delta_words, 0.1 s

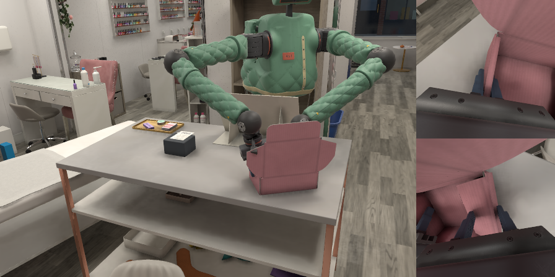R 174 608 1188, 19 98 2, -97 19 -13, 49. L 376 646 1204, 8 85 -52, -99 1 -15, 9. Base. Camera 671, -2 36 93, 100 4 0

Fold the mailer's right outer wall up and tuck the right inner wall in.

R right 3 down 21 away 1 tipnear 2 tipleft 9 close 9 L left 2 down 1 near 1 tipnear 1 close 2 B500500500
